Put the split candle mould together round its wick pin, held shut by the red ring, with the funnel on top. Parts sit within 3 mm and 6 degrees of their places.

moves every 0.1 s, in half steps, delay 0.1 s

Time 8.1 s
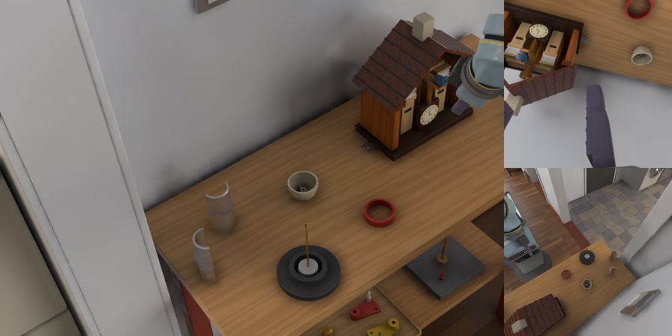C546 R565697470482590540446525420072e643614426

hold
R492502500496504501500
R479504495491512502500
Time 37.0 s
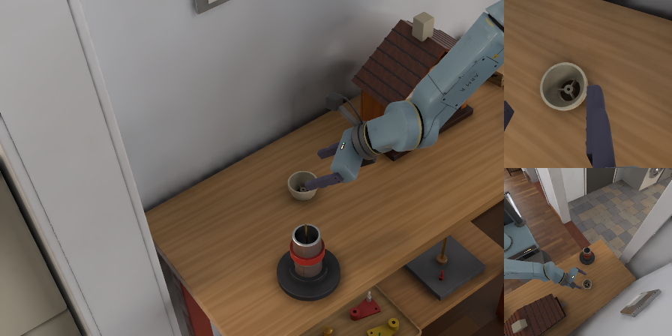C546 R510748496424559527533500594072e607661489

R490506504
R497502500
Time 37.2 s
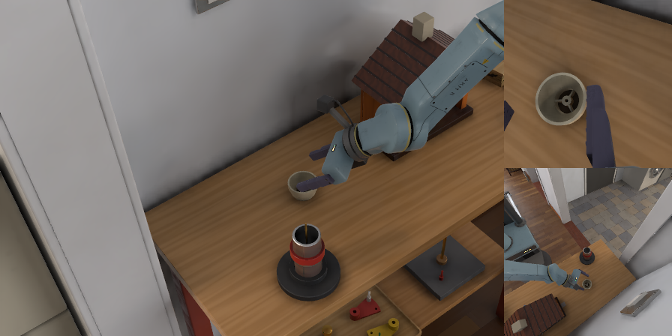C546 R507750498424559527533500594072e605664489

hold
hold
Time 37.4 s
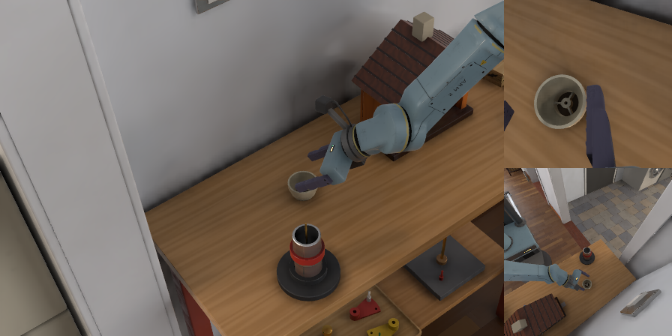C546 R506750498424559527533500594072e604664489

R494510500
R492520500500500500497
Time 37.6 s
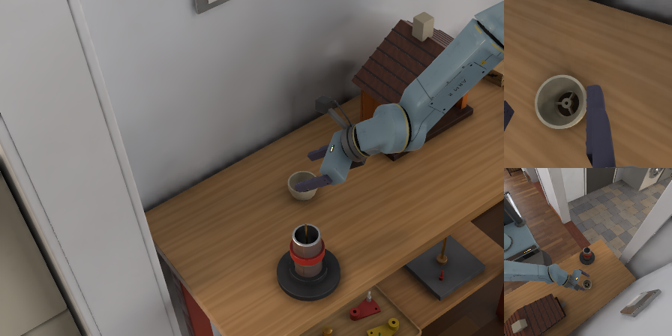C546 R506750498424559527533500594072e604664489

R486534499
R485540498500498500495
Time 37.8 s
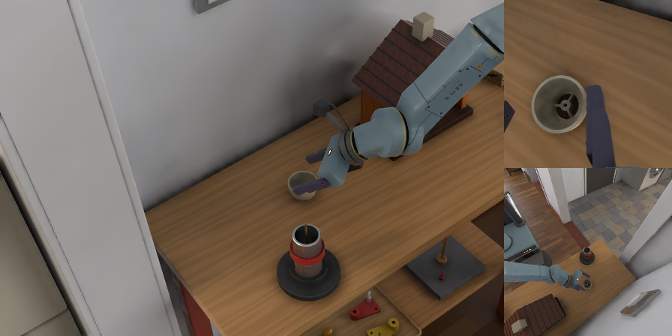C546 R505753498424559527533500594069e603666490

R489538497
R494528497
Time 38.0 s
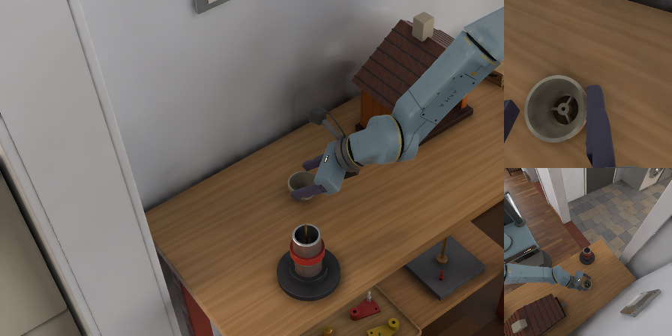C546 R503758498424559526532500595066e601670491

hold
R499504501
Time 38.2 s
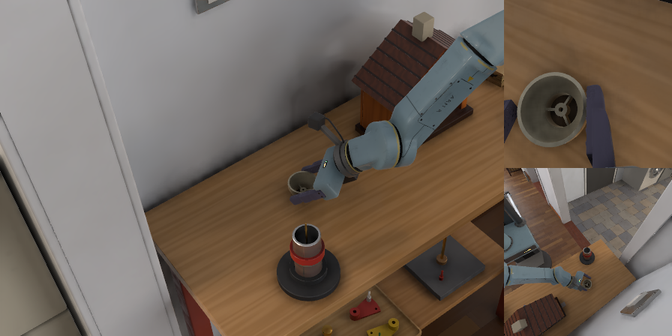C546 R503760497424559526532500595066e600673492

hold
R500500500500500500494
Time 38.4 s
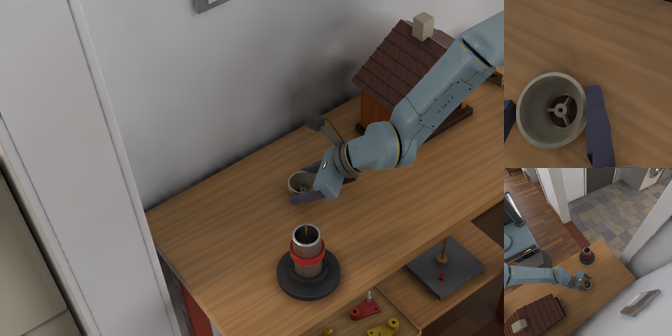C546 R503760497424559526532500595066e600674492

hold
hold
hold
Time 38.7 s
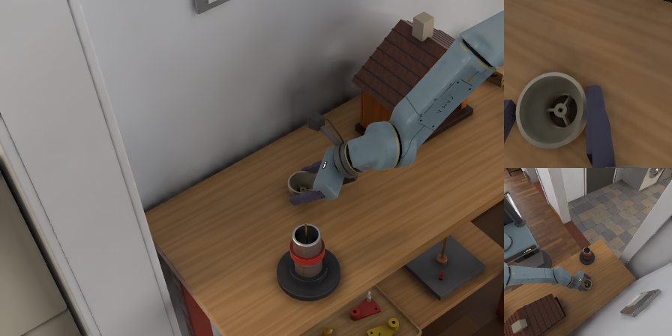C546 R503760497424559526532500595066e600674492

hold
hold
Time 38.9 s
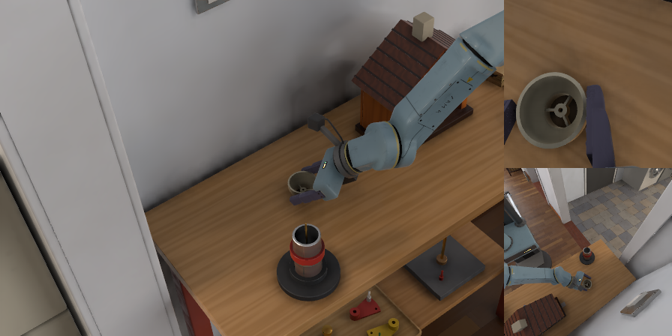C546 R503760497424559526532500595062e600674492

hold
hold
R500500500500500500491
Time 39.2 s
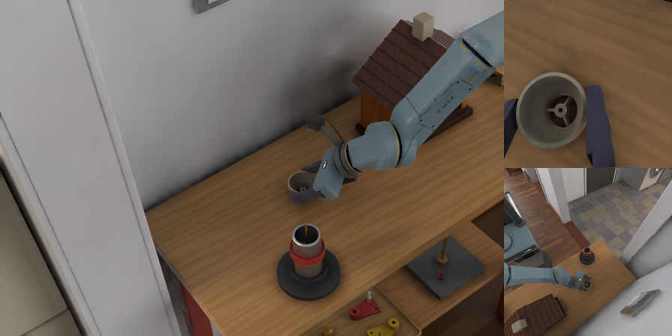C546 R503760497424559526532500595060e600674492

hold
hold
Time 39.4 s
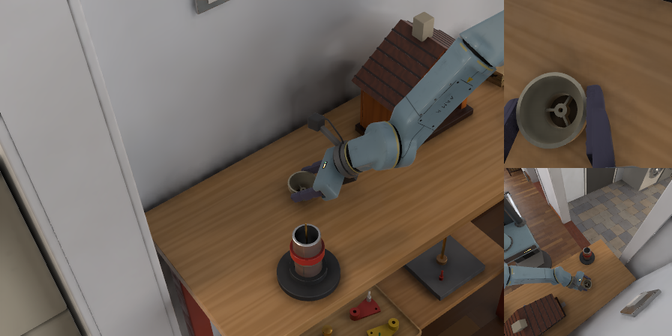C546 R503760497424559526532500595057e600674492

hold
R500502500500500500493
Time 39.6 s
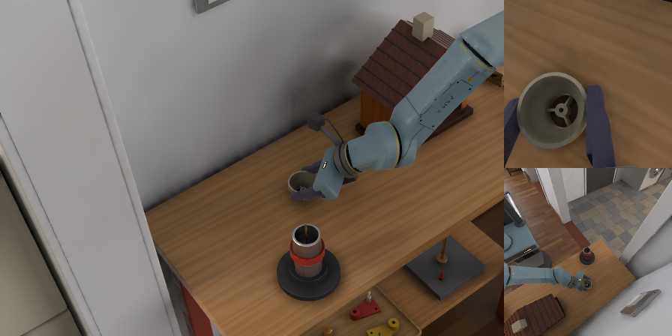C546 R503760497424559526532500595056e600674492

hold
R500502500500502500504
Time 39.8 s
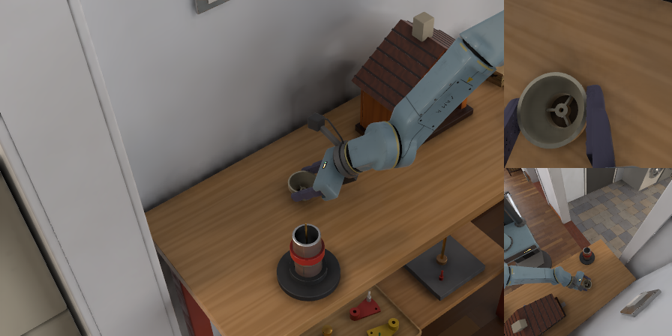C546 R503760497424559526532500595056e600674492

hold
R500502500500500500500
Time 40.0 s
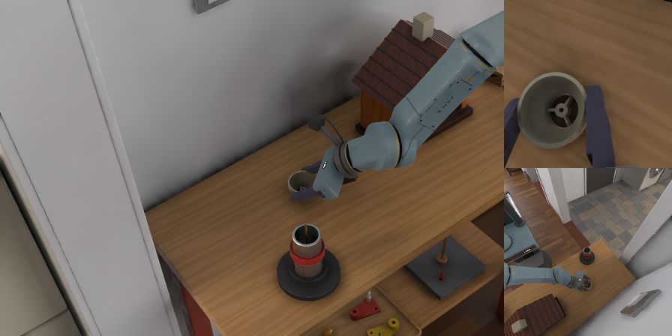C546 R503760497424559527533500594056e600674492

hold
hold
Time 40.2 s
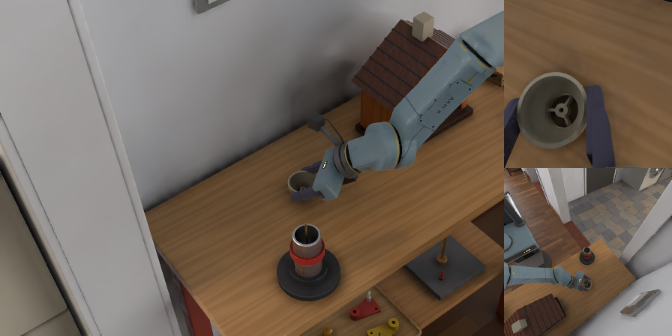C546 R503760497424559527533500594056e600674492

R500490500
R500476497
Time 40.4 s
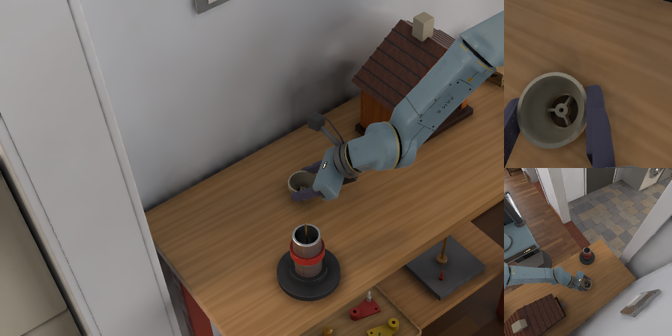C546 R503760497424559527533500594056e600674492

R499454490
R499436482
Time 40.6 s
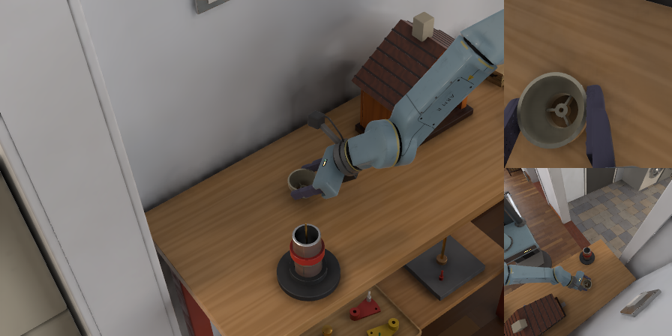C546 R503758497424559527533500594056e600672491

R500422462
R498420442
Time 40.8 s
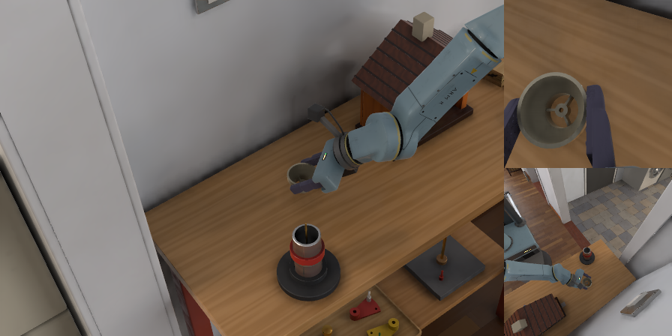C546 R503751495424559527533500594056e601666488

R498426426
R498438418e496434428
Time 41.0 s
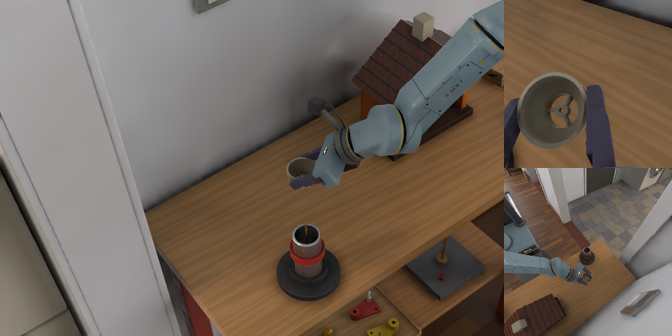C546 R503742489424559527533500594056e602658482

R500444411500498500500e495440423
R499446406e496446425
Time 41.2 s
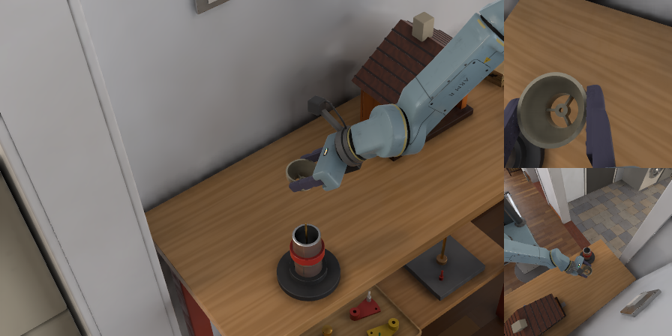C546 R502735481424559527533500594056e602651474

R499446409
R498450412
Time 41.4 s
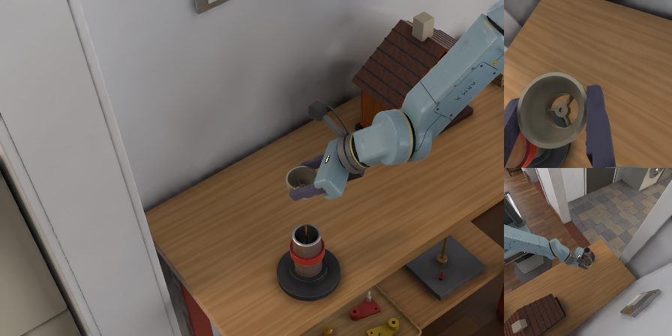C546 R502729470423559526532500595056e601645466

R500460416
R499474431501500499500
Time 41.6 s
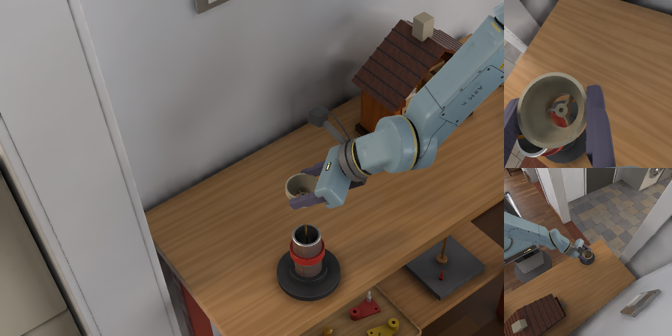C546 R502724460423559526532500595056e601640458

R498494453
R498510477
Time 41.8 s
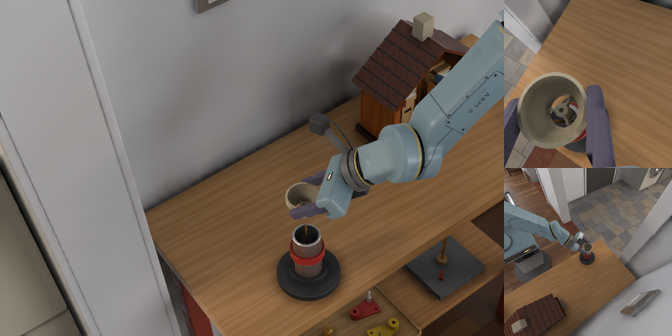C546 R502721453424559526532500595056e601637452

R500512494
hold
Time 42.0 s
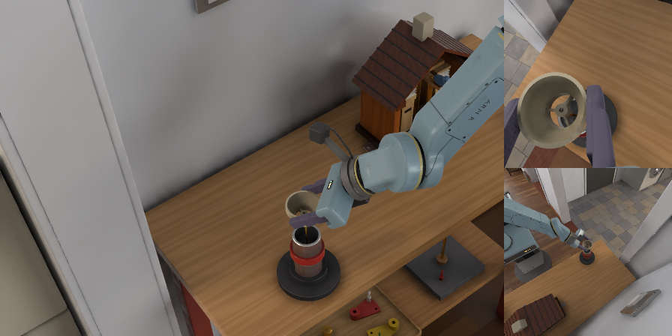C546 R502721450424559526532499595056e600637451

hold
hold
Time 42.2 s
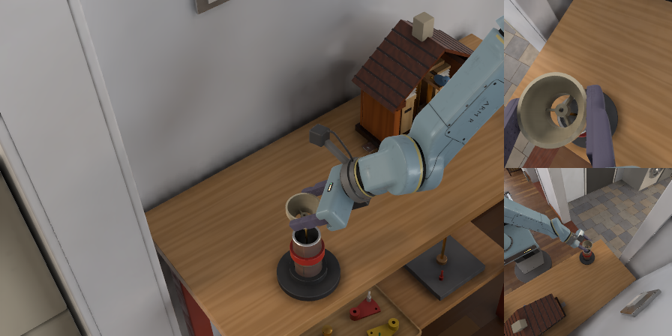C546 R502722450424559526532499595056e600637451

R500506500
R501510499499498501500
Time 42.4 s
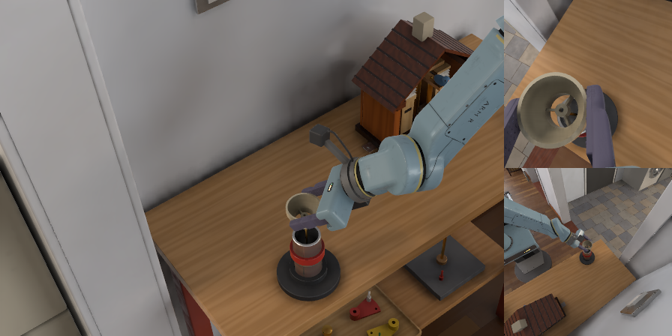C546 R502722450424559526532499595056e600638451

R501516499503498500500
R500518500506500497500
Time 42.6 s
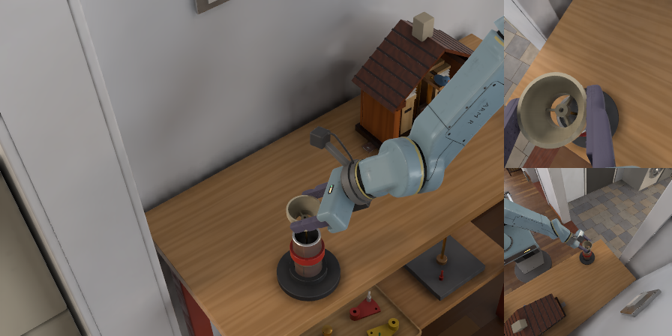C546 R502724449423559525531500595056e600638452

R499522499507500496500
R500522500507500496500
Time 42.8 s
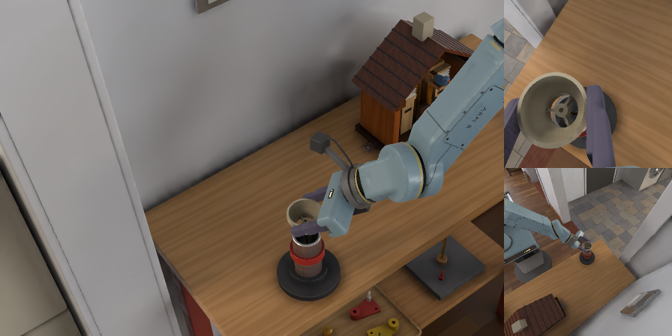C546 R502726449424559527531497595056e598639452

R501522499
R499520499503500497500
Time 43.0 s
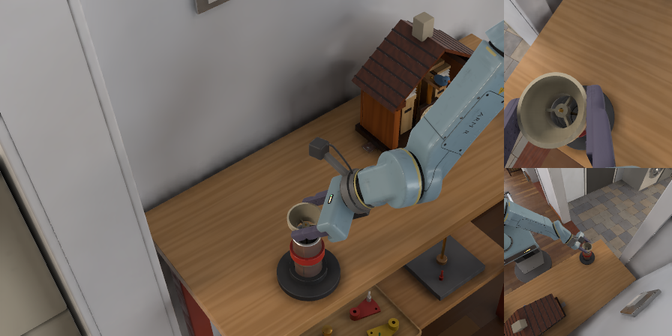C546 R502728449425559528531494595056e597640451

R500514500
R500508500500500500500
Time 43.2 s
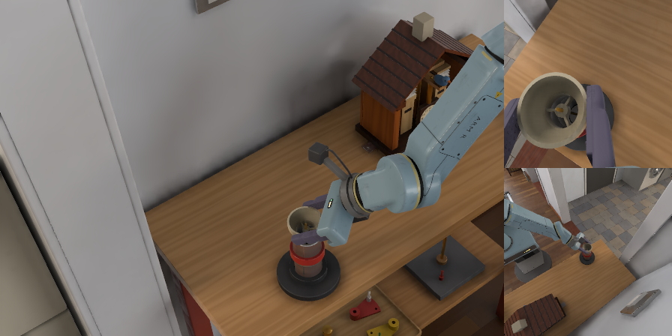C546 R502730449425560529531493595056e595642452

R500506500499500501500
R499506499497500503500
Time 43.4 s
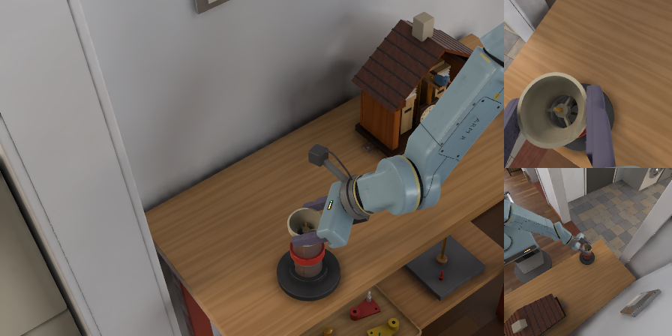C546 R502731449425560529531493595056e595642452

R500504500494500503500
R500506500494500503500
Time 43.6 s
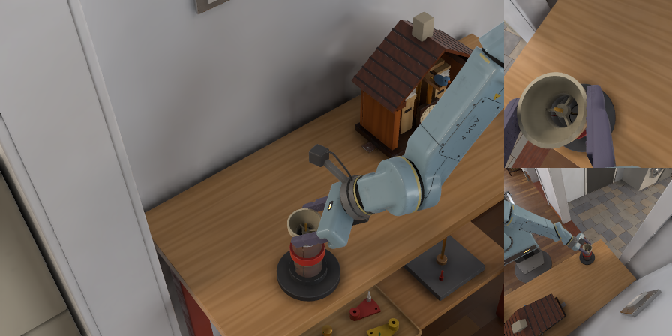C546 R502731449424559528531495595056e595643453

R500506500494500503500
R501506501
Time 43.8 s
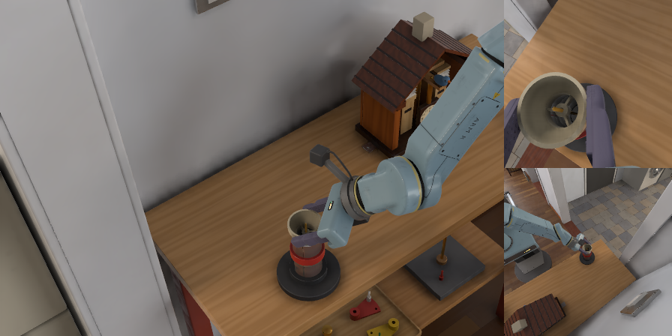C546 R502732449424559527531497595056e595643454

R501508501497500503500
R500510503
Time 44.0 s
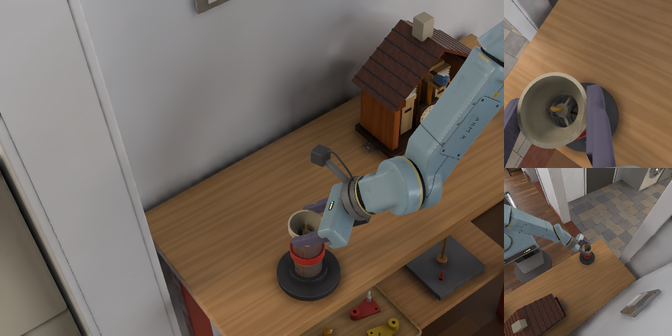C546 R502733449424559526531499595056e595644455

R500506503499500501500
hold
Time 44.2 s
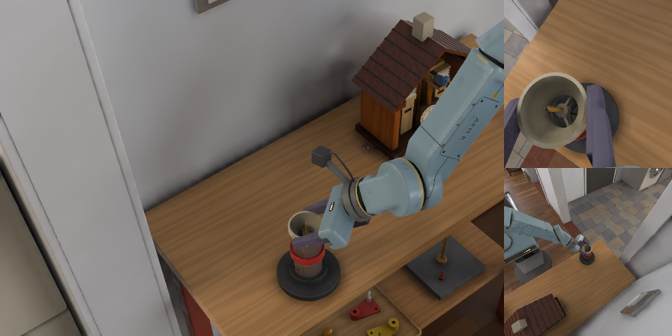C546 R502733449423558525531500595056e594645456

R500502500
hold
R500502500500500500514
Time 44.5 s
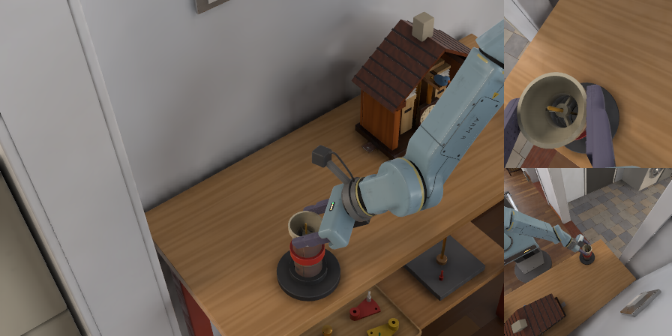C546 R502733449423558525531500595056e594645457

hold
hold
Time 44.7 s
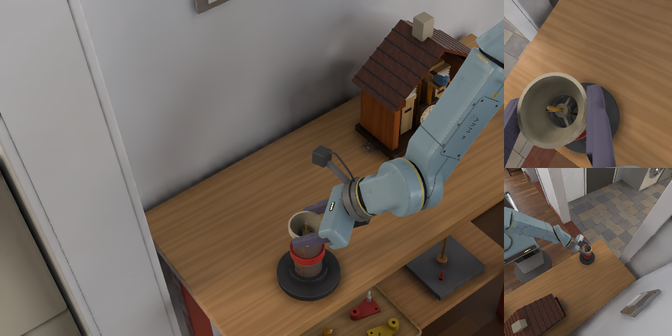C546 R502734450423558525531500595059e594645457

R500498500
hold
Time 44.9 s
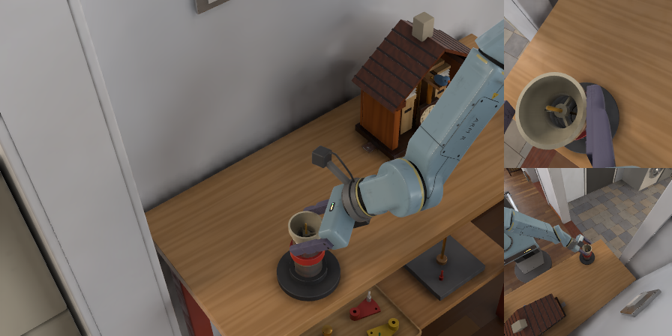C546 R502734450423558525531500595070e594645457

hold
hold
R501498504
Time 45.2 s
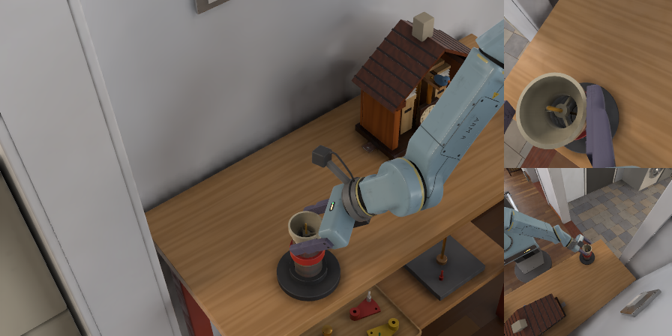C546 R502734450423558525531500595070e595645457

R503496506
R508492503
